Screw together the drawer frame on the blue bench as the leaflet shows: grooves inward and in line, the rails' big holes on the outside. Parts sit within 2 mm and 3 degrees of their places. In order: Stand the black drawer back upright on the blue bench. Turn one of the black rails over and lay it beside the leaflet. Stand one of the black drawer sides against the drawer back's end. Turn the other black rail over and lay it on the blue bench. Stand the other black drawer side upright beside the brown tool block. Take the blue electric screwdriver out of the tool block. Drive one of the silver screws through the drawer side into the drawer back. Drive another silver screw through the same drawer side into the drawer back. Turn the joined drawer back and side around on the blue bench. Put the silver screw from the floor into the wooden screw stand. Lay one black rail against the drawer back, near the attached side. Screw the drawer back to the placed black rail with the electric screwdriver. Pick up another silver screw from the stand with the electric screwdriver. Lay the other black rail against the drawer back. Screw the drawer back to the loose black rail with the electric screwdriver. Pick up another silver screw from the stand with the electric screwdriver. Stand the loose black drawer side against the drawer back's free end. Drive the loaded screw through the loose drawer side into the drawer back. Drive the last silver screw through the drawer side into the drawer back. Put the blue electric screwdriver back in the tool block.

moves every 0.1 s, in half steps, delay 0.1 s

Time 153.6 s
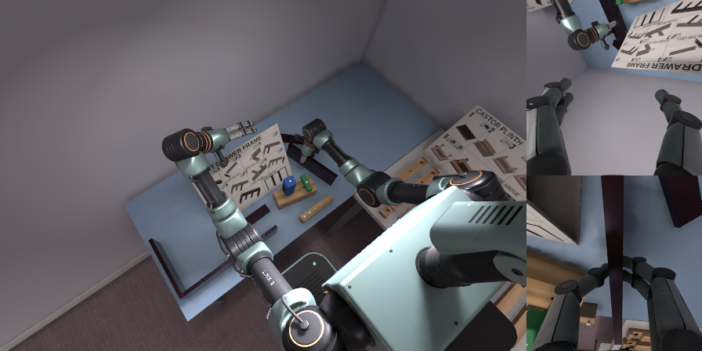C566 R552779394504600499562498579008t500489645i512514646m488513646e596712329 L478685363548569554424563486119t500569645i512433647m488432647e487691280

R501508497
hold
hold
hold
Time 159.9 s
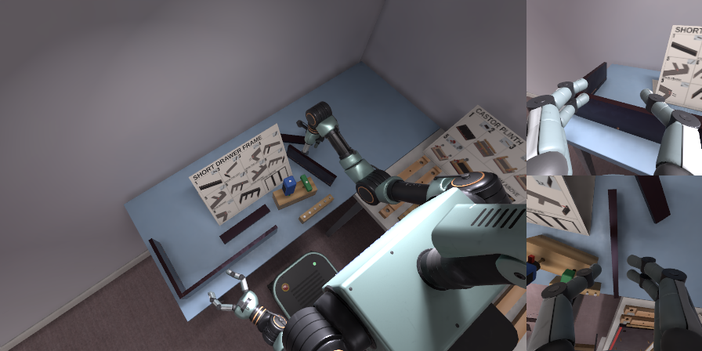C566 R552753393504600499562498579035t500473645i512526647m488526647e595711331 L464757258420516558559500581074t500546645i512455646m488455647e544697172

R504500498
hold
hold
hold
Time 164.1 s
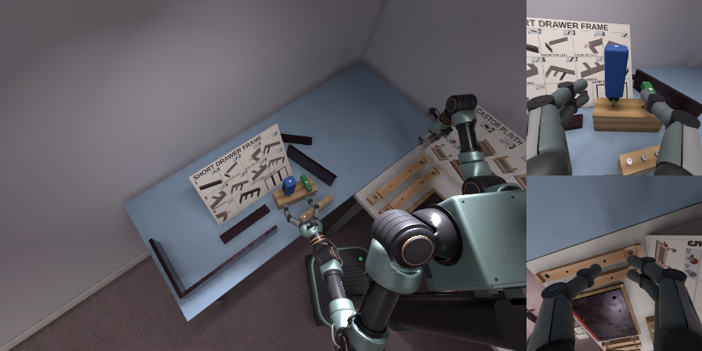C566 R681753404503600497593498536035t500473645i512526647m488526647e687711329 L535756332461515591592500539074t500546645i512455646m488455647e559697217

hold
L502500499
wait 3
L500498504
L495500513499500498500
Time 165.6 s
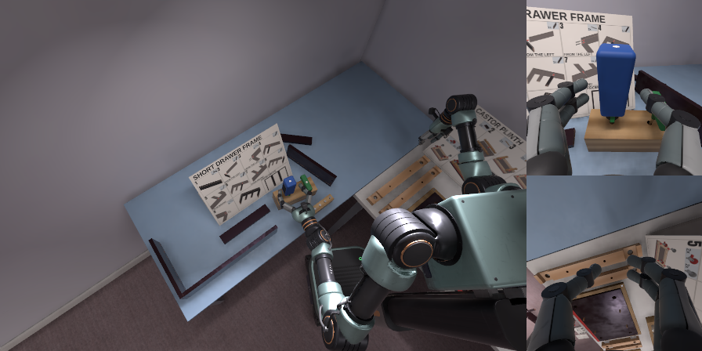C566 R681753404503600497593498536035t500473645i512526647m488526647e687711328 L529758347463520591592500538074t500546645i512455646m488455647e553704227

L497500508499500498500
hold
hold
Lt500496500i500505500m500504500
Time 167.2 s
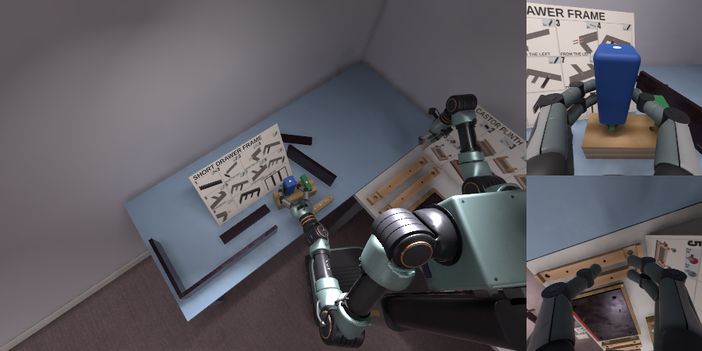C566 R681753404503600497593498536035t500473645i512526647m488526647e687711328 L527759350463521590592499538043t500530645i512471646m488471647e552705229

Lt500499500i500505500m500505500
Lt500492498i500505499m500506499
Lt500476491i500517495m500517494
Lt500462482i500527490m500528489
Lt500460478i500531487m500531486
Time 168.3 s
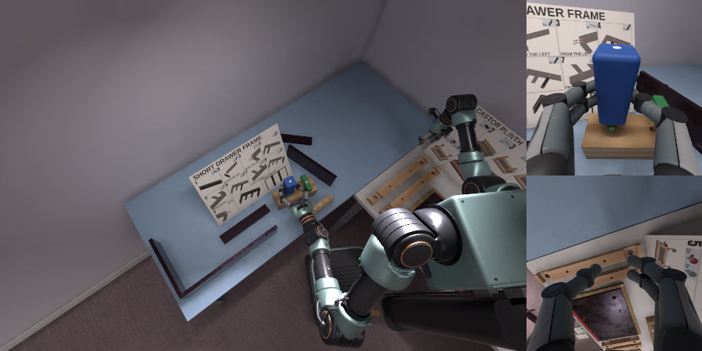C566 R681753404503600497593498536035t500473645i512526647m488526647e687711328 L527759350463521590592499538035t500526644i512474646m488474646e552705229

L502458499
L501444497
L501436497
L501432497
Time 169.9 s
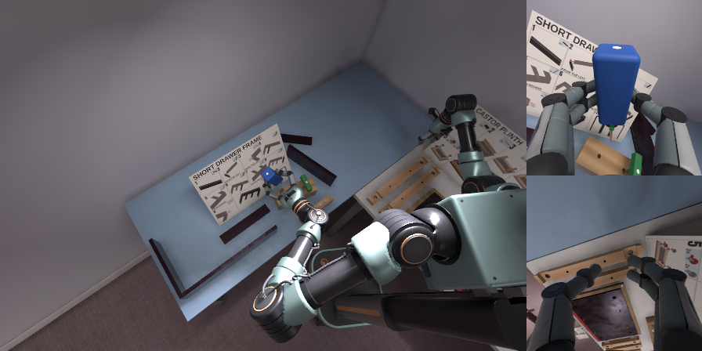C566 R681753404503600497593498536035t500473645i512526647m488526647e687711328 L508728347444530577563456564035t500526644i512474646m488474646e508675239

L474520497519454447500
L479520497521452446500
L486520498520454449500
L492522497519452447500
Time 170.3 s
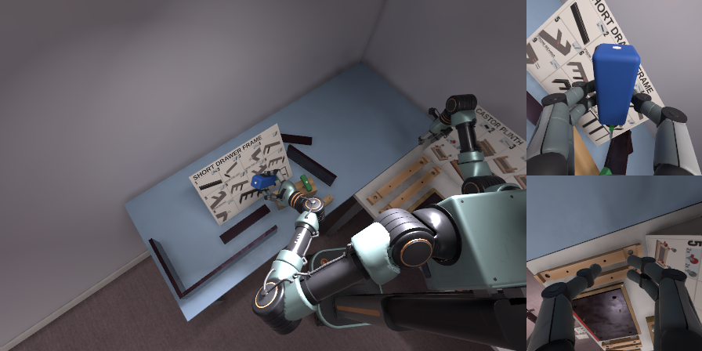C566 R681753404503600497593498536035t500473645i512526647m488526647e687711328 L502733347435544562517430569035t500526644i512474646m488474646e509680243

L500522496518452449500
L509520496518450449500
L516518497517450448500t500462480i500533486
L522516500515452448500
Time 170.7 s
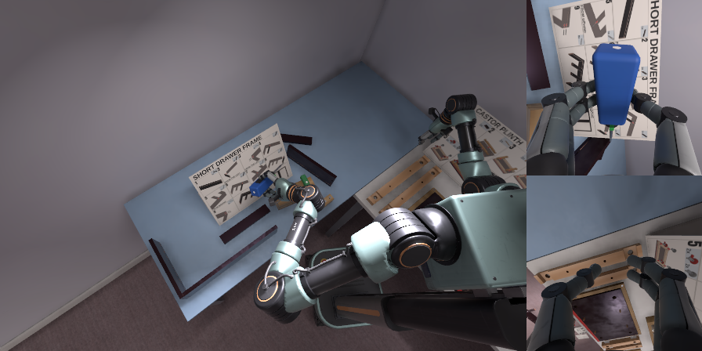C566 R681753404503600497593498536035t500473645i512526647m488526647e687711328 L501739346436562546466424555035t500526644i512474646m488474646e510685247

L528514502514452449500
L534512502513452452500
L543508502510450451500
L550504503507450450500
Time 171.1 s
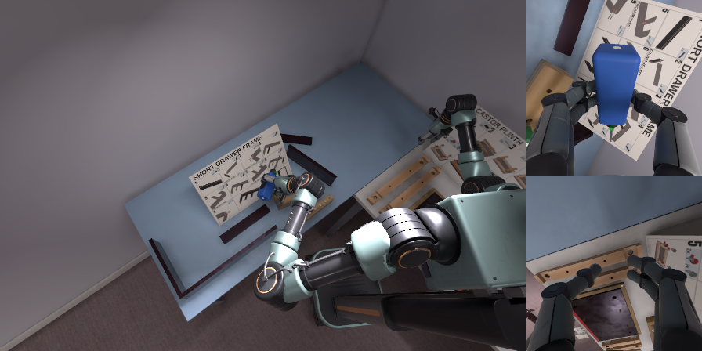C566 R681753404503600497593498536035t500473645i512526647m488526647e687711328 L506743347448579532425440528035t500526644i512474646m488474646e510688253

L556496507506452451500
L561492507502454453500
L568484508498452450500
L570478507497454451500
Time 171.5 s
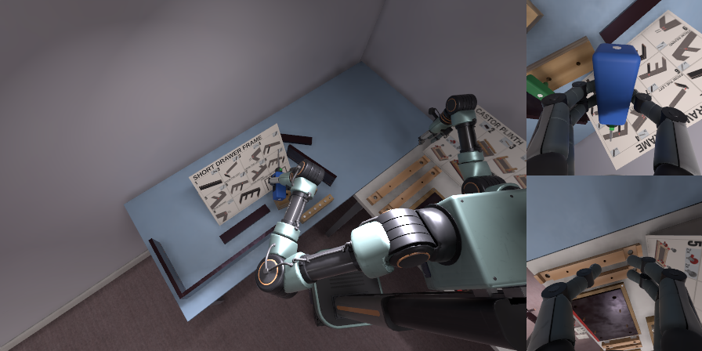C566 R681753404503600497593498536035t500473645i512526647m488526647e687711328 L516744348466592522406465500035t500526644i512474646m488474646e511692260

L574468507492456451500
L578460505489458452500
L581448504484458452500
L582438501481462451500
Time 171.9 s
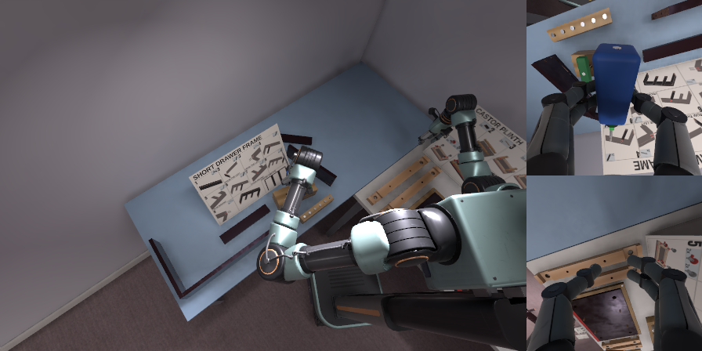C566 R681753404503600497593498536035t500473645i512526647m488526647e687711328 L533739349499599510406502465035t500526644i512474646m488474646e512694268

L579436498478466453500
L574438494474470455500
L568456490472474456500
L562482486471476454500
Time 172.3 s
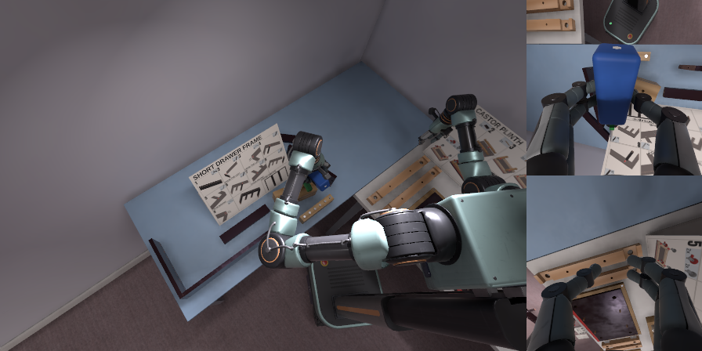C566 R681753404503600497593498536035t500473645i512526647m488526647e687711328 L550727349531595498423524441035t500526644i512474646m488474646e512696277

L556504487473476453500
L549518486471474454500
L545522488471472454500
L540520492471472454500
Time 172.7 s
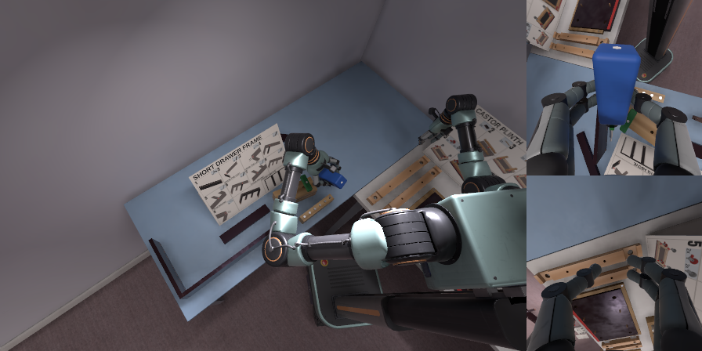C566 R681753404503600497593498536035t500473645i512526647m488526647e687711328 L563726347561578489445532423035t500526644i512474646m488474646e515699277

L536518496470470455500
L532516498468468455500
L527514501469468457500
L520514504469466457500
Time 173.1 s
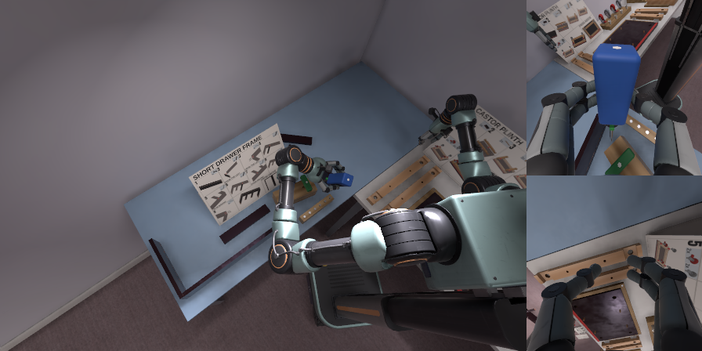C566 R681753404503600497593498536035t500473645i512526647m488526647e687711328 L571730346585551490474526407035t500526644i512474646m488474646e520703272

L513518505468466460500
L507522506470470465500
L504528505476476474500
L503534501486484484500
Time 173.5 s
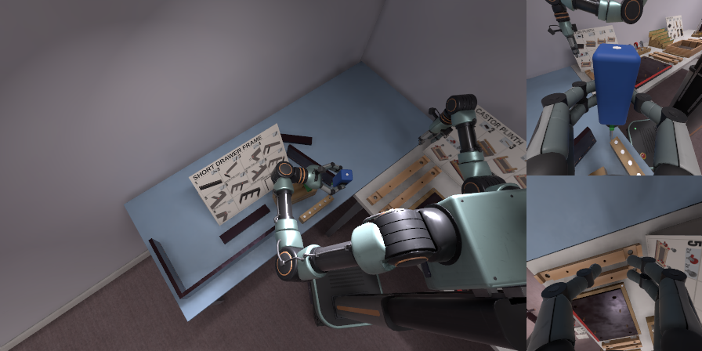C566 R681753404503600497593498536035t500473645i512526647m488526647e687711328 L574734348597523503502508400035t500526644i512474646m488474646e525707268

L502534499492492493500
L502528499
L502516499
hold
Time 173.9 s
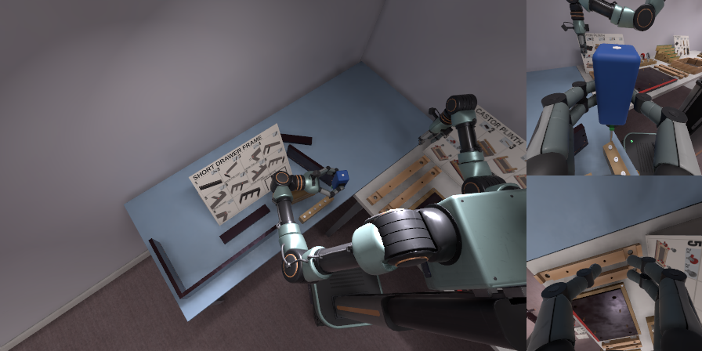C566 R681753404503600497593498536035t500473645i512526647m488526647e687711328 L574741349598516509510500400035t500526644i512474646m488474646e530710268

Lt500462481
hold
hold
L503500496501498502500
L505504497
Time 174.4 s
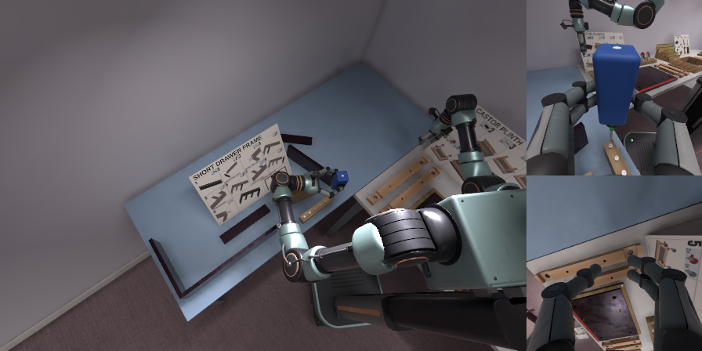C566 R681753404503600497593498536035t500473645i512526647m488526647e687711328 L574742349598516509510500400035t500526644i512474646m488474646e530710268

L507508497501498506500
L510510498500498509500
L509508496500498509500
L507504497500498504500
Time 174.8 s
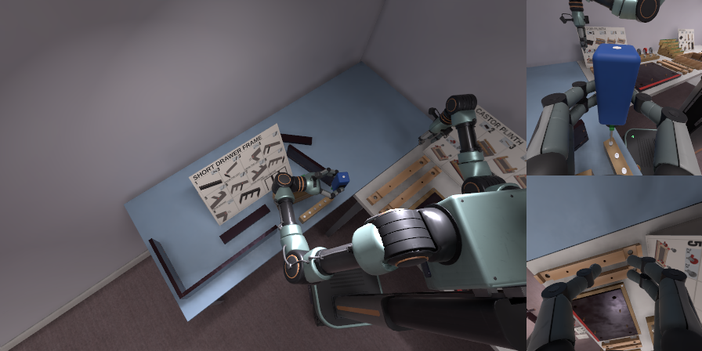C566 R681753404503600497593498536035t500473645i512526647m488526647e687711328 L575744349597521511511500401035t500526644i512474646m488474646e530711267

hold
hold
L502498499
hold
hold
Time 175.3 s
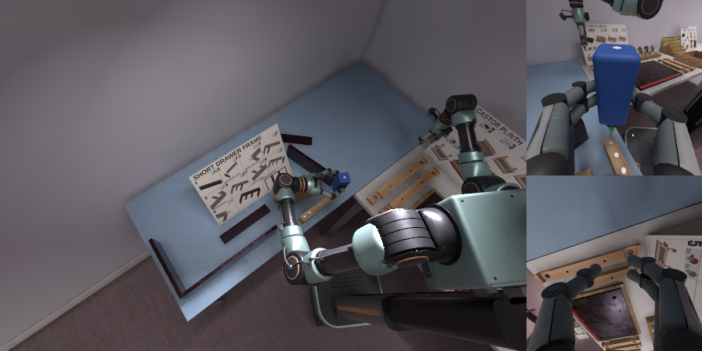C566 R681753404503600497593498536035t500473645i512526647m488526647e687711328 L575745349597522512512501401035t500526644i512474646m488474646e531711266

hold
L503498496501500502500
L503500496
L501502497
L501504497498500501500
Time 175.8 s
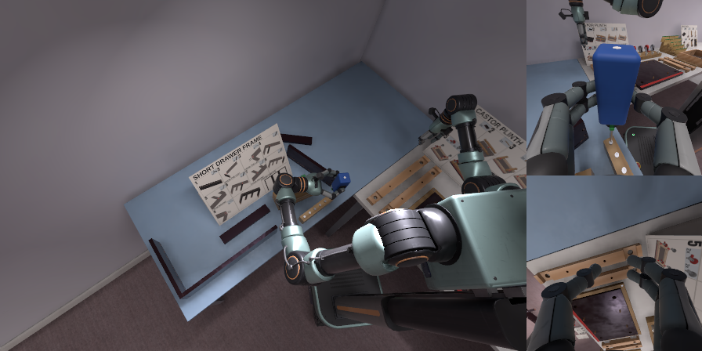C566 R681753404503600497593498536035t500473645i512526647m488526647e687711328 L576745349597522512512501401035t500526644i512474646m488474646e531711266

L501504497
L502506499
L502506499
L501508497
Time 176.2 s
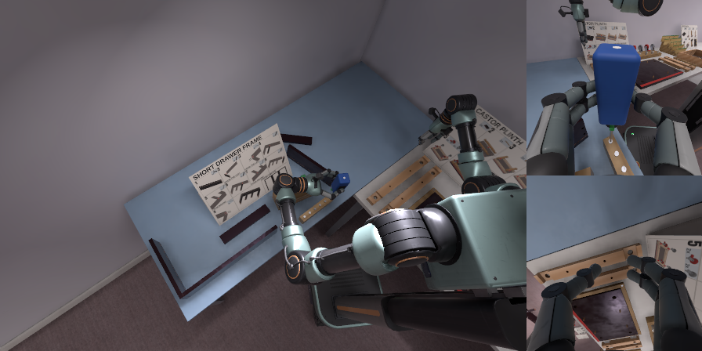C566 R681753404503600497593498536035t500473645i512526647m488526647e687711328 L576747349597523512512500401035t500526644i512474646m488474646e532711266

L501504497
L501506497
hold
hold
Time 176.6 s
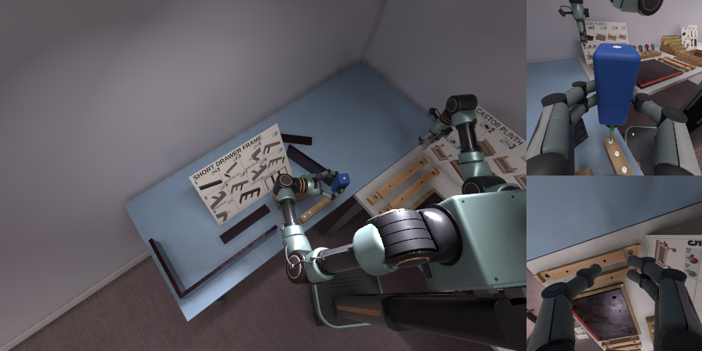C566 R681753404503600497593498536035t500473645i512526647m488526647e687711328 L576747349597522512512500401035t500526644i512474646m488474646e532712267

hold
hold
hold
hold
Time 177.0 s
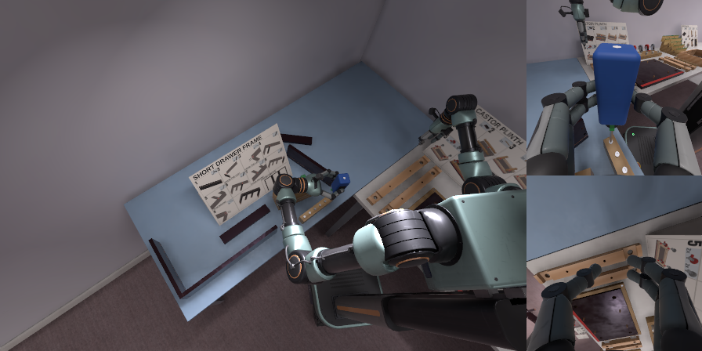C566 R681753404503600497593498536035t500473645i512526647m488526647e687711328 L576747349597522512512500401035t500526644i512474646m488474646e532712267

hold
Lt500463482i500534485
hold
Rt500494503i500506502m500506502
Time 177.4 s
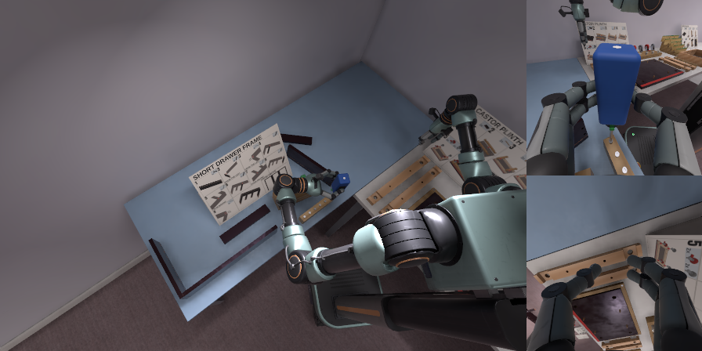C566 R681753404503600497593498536035t500473645i512526647m488526647e687711328 L576747349597522512512500401035t500526644i512474646m488474646e532712267

Rt500479505i500521504m500521504
Rt500467504i500534503m500532503
Rt500462499i500536499m500541498
Rt500470495i500530496m500531496
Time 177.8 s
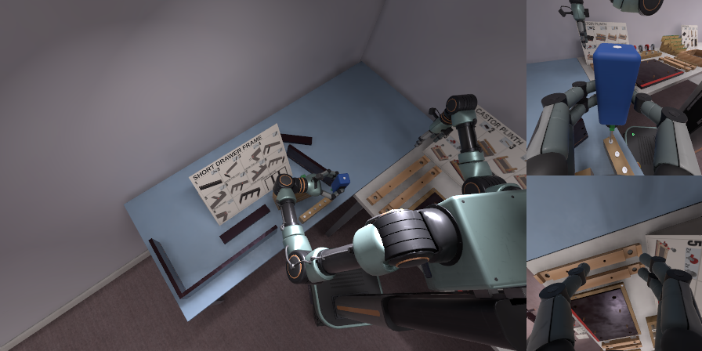C566 R681753404503600497593498536084t500449650i512550651m488549651e687711328 L576747349597522512512500401035t500526644i512474646m488474646e532712267

Rt500482495
hold
Rt500497499
hold
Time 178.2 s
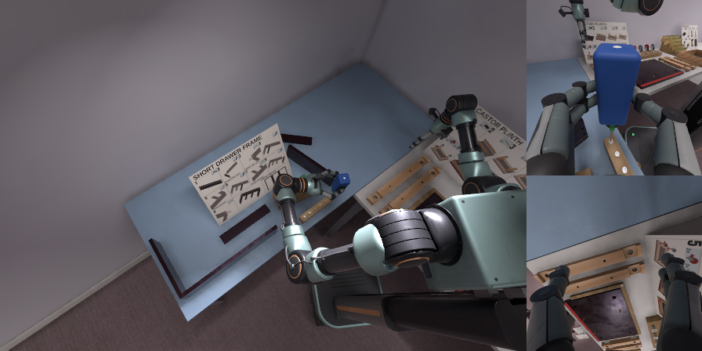C566 R681753404503600497593498536126t500426645i512573647m488574647e687711328 L576747349597522512512500401035t500526644i512474646m488474646e532712267

hold
hold
hold
hold
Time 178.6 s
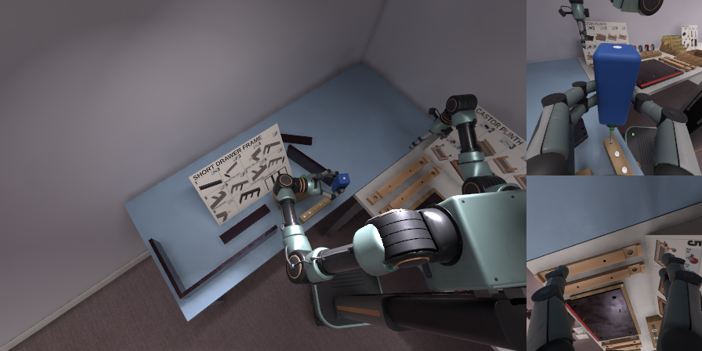C566 R681753404503600497593498536126t500425645i512573647m488574647e687711328 L576747349597522512512500401035t500526644i512474646m488474646e532712267

hold
hold
hold
hold
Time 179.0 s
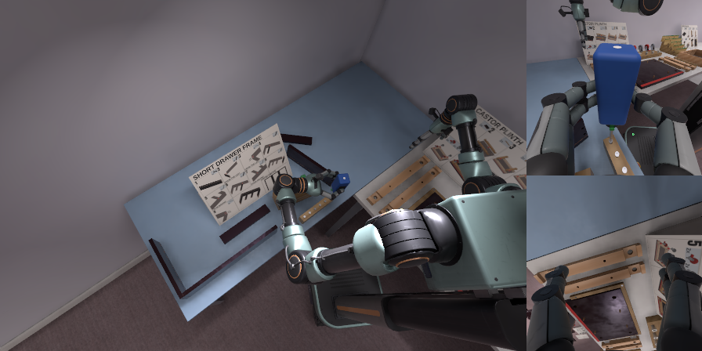C566 R681753404503600497593498536126t500425645i512573647m488574647e687711328 L576747349597522512512500401035t500526644i512474646m488474646e532712267

hold
hold
hold
hold
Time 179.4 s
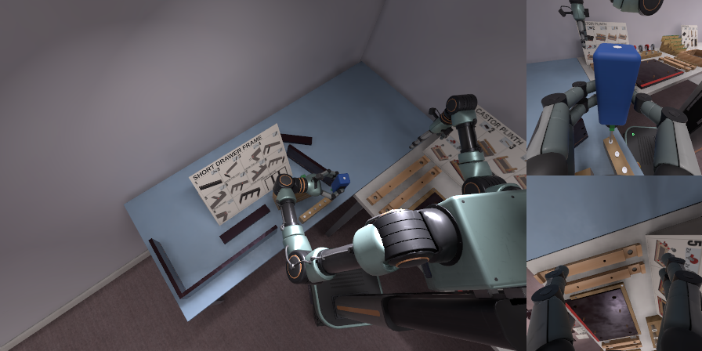C566 R681753404503600497593498536126t500425645i512573647m488574647e687711328 L576747349597522512512500401035t500526644i512474646m488474646e532712267

hold
hold
L500502496
L500498496
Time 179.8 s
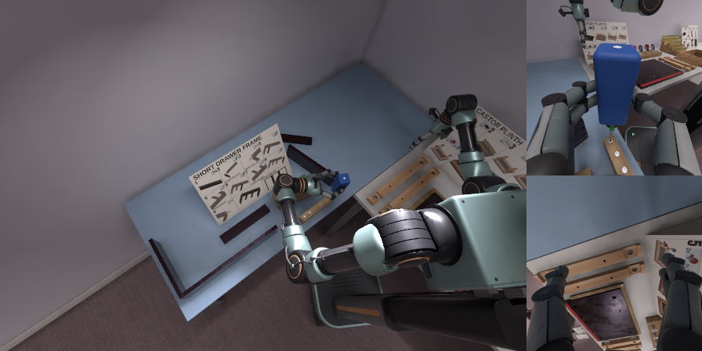C566 R681753404503600497593498536126t500425645i512573647m488574647e687711328 L576747349597522512512500401035t500526644i512474646m488474646e532712267

L501488497
L501476497
L503460496
L503452496
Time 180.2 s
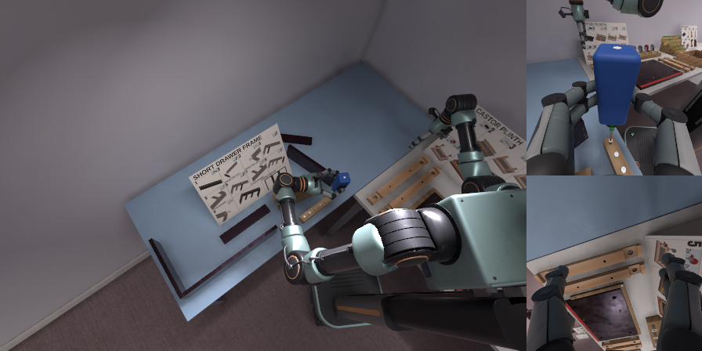C566 R681753404503600497593498536126t500425645i512573647m488574647e687711328 L576745349597523512512500401035t500526644i512474646m488474646e531711266

L506442499
L510436506503498501500
L516432515503496501500
L524430522504494500500
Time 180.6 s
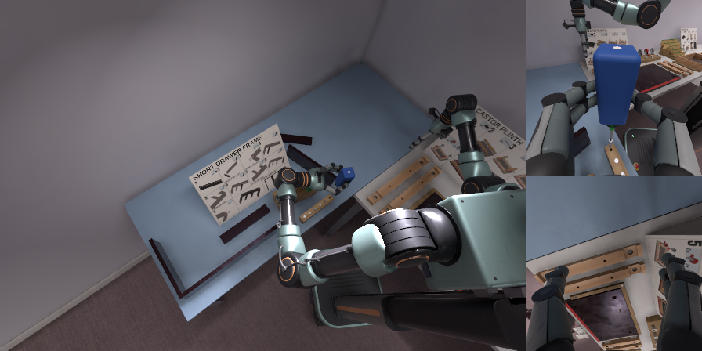C566 R681753404503600497593498536126t500425645i512573647m488574647e687711328 L577733350596523513513501401035t500526644i512474646m488474646e526707264

L532428529504492500500
L539428535505490502500
L541426540505490502500
L545426543507488501500
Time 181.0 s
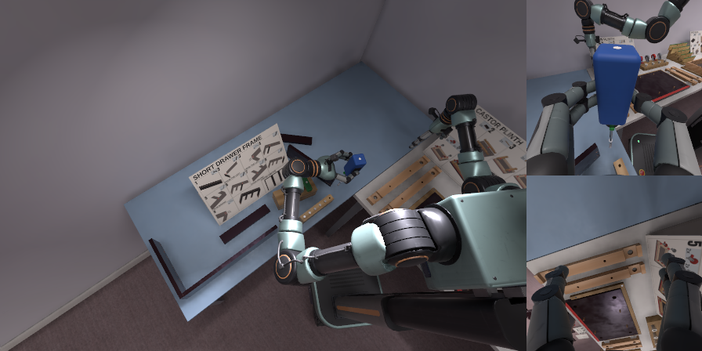C566 R681753404503600497593498536126t500425645i512573647m488574647e687711328 L583719357595524519518504402035t500526644i512474646m488474646e523705266

L545426543507488501500
L542428542508488503500
L542424542509488500500
L541424540508486498500
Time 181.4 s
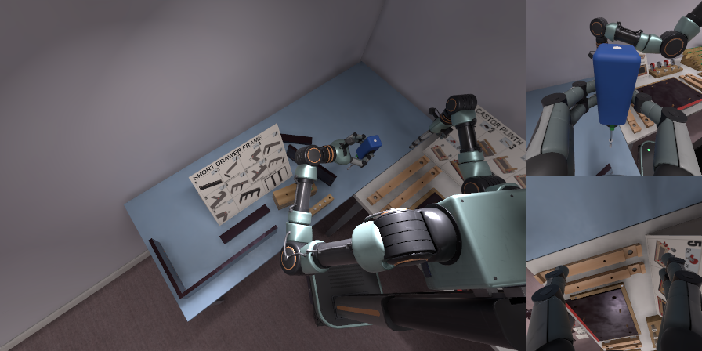C566 R681753404503600497593498536126t500425645i512573647m488574647e687711328 L592704367593524528526509404035t500526644i512474646m488474646e528709273

L538422537509484496500
L535422537512480492500
L531420536513478490500
L529418533515478489500t500463483m500534485
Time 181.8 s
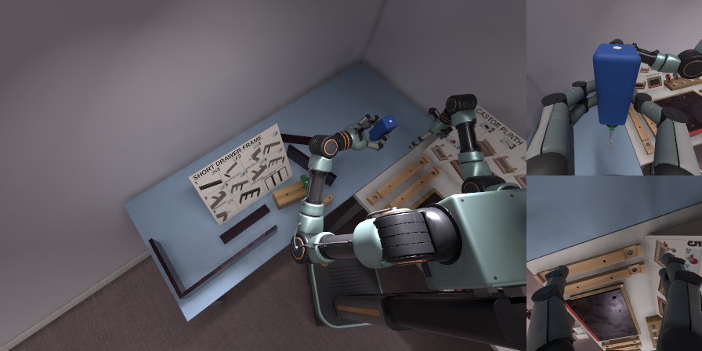C566 R681753404503600497593498536126t500425645i512573647m488574647e687711328 L599688376589518541539515409035t500526644i512474646m488474646e537714281

L526420532515478489500
L525426530514480487500
L524434526512482488500
L518448520509486491500
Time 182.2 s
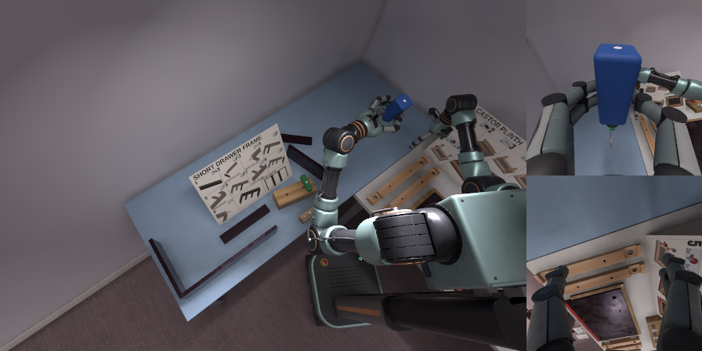C566 R681753404503600497593498536126t500425645i512573647m488574647e687711328 L605672384583506555553519417035t500526645i512474646m488474646e549718289

L513460514508488494500
L507474506505492496500
L503486501
hold
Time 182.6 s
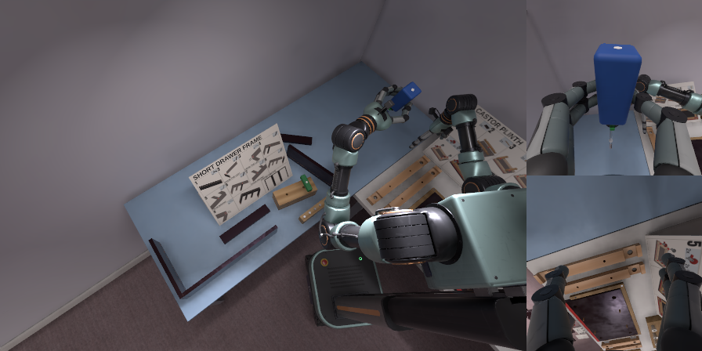C566 R681753404503600497593498536126t500425645i512573647m488574647e687711328 L607665387579500561560520422035t500526645i512474646m488474646e560720293

hold
hold
hold
hold
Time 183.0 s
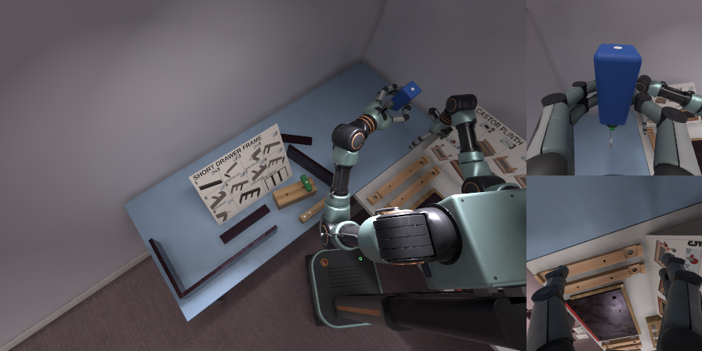C566 R681753404503600497593498536126t500425645i512573647m488574647e687711328 L607665387579500561560520422035t500526645i512474646m488474646e560720294

hold
hold
B500504504
B499511510
B498520518
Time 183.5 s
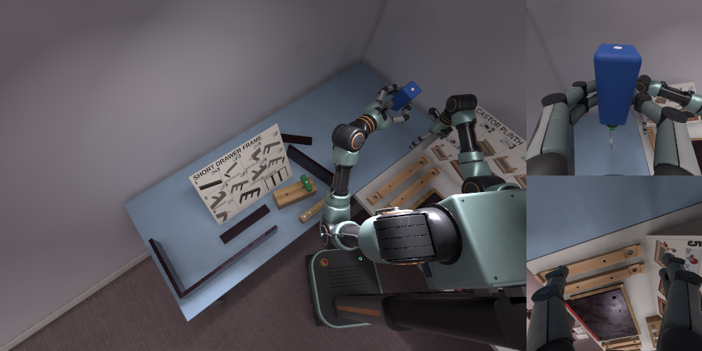C566 R681754404503600497593498537126t500425645i512574647m488574647e686711328 L606665387579500561560520423035t500526645i512474646m488474646e560720293

L488496494502500499500 B497528525
B496537533
B495544539
B494549545
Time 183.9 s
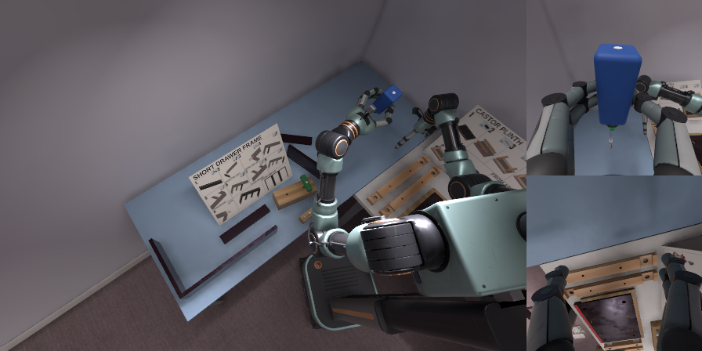C566 R665754405503600497591499542126t500425645i512574647m488574647e671711329 L592665384575500566564520426035t500527645i512474646m488474646e546720285

B493556551
B492560555
L502496495 B491566560
B491568563
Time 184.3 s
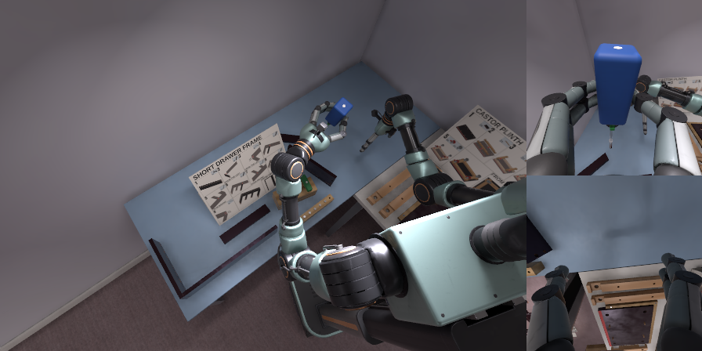C566 R618754402503600497583499555126t500425645i512574647m488574647e639711328 L549665370564500577575520437035t500527645i512474646m488474646e523720268

B490571566
B490573567
B490573567
B490573567
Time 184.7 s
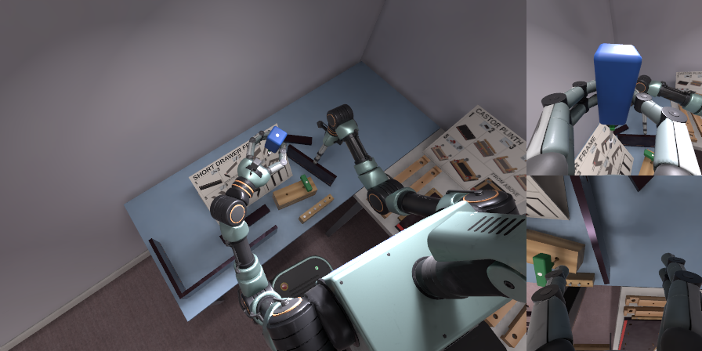C566 R563754389504600498571498570126t500425645i512574647m488574647e598711321 L501665344549500587585520452035t500526645i512474646m488474646e496720239

B489573567
B490570564
B490568562
B492562557
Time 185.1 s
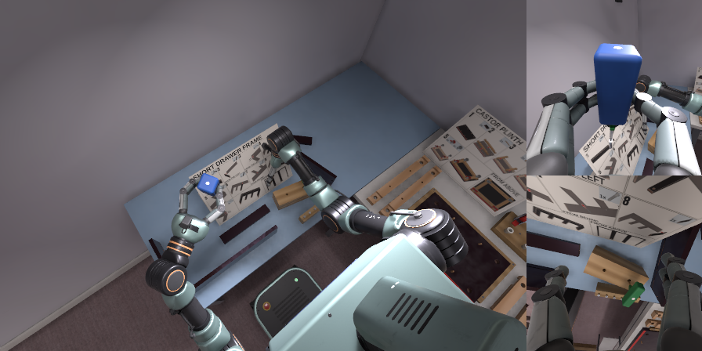C566 R511754364505600499557498582126t500425645i512574647m488574647e559711304 L459665308531500595593520470035t500526645i512474646m488474646e474720204

B492558554
B494553549
B495547543
B496540537
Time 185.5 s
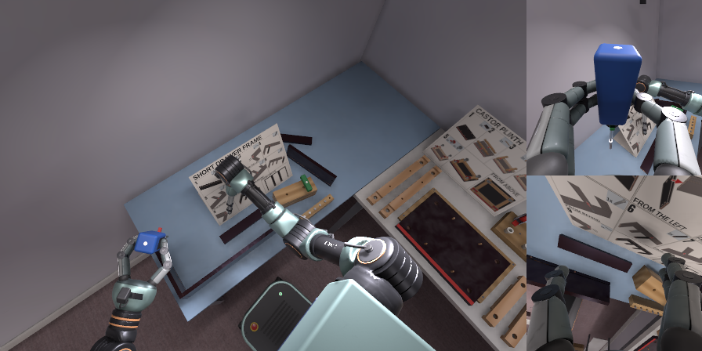C566 R473753337505600500543498590126t500425645i512574647m488574647e529711286 L430665274516500599597520484035t500526645i512474646m488474646e461720174

B496532530
B497525523
B498517515
B500508507
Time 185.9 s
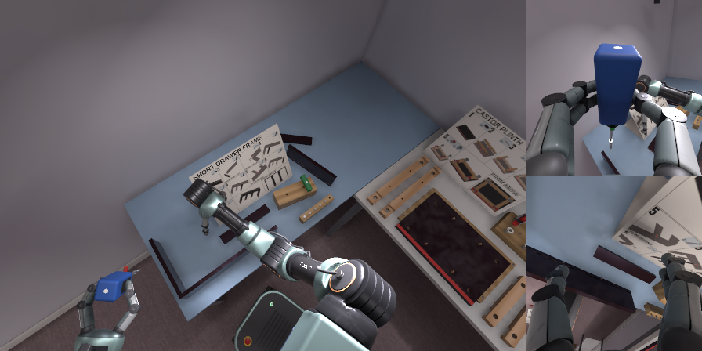C566 R454753320505600501535498594126t500425645i512574647m488574647e513711273 L417665253507500600598520493035t500526645i512474646m488474646e456720156

hold
hold
hold
hold
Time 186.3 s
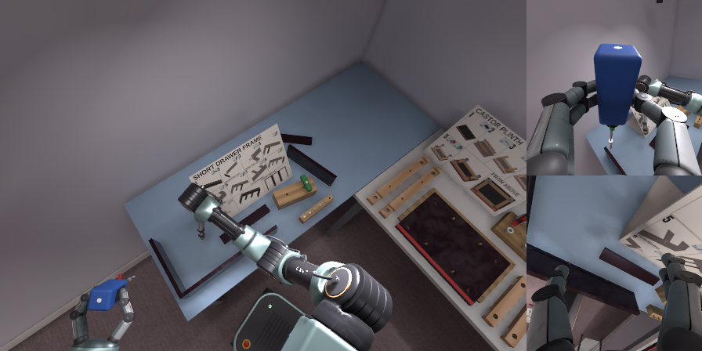C566 R450754317504600500533498594126t500425645i512574647m488574647e511711272 L414665249505500600598520495035t500527645i512474646m488474646e455720153

hold
hold
hold
hold
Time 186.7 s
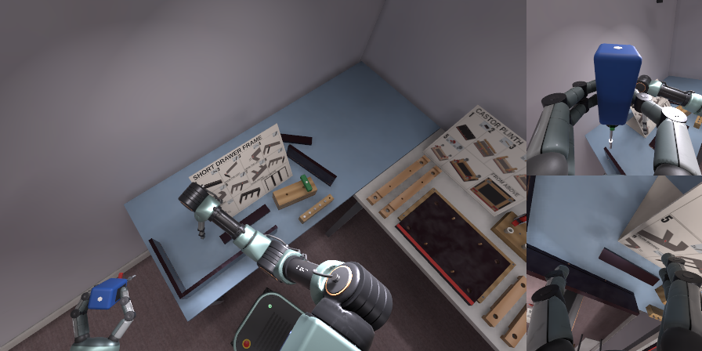C566 R450753317504600500533498594126t500425645i512574647m488574647e511711271 L414665249505500600598520495035t500527645i512474646m488474646e455720153

hold
hold
R513496490500490500500t500507500i500495500m500494500 L497504499498498496500
R527492478500478500500t500513500i500488500m500488500 L490512498495498489500
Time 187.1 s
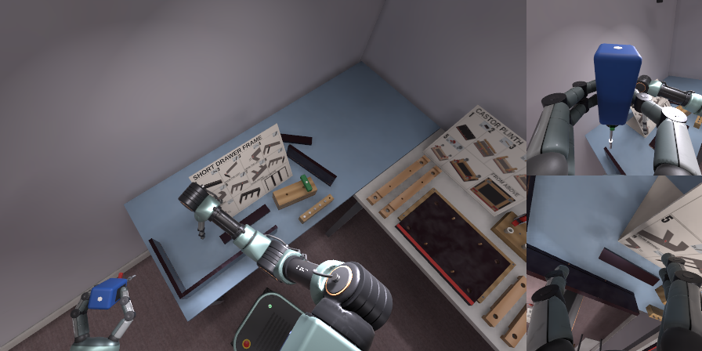C566 R450754317504600500533498594126t500425645i512574647m488574647e511711271 L414665250505500600598520495035t500527645i512474646m488474646e455720153

R546490461499462503500t500512500m500489500 L480524500491496480500
R560490449497450504500t500510499i500490499m500490499 L472534502487494473500
R572500442497440504500t500507500i500490500m500490500 L462548505484490466500
R576512440498436501500t500505500i500489500m500489500 L453560504479486459500
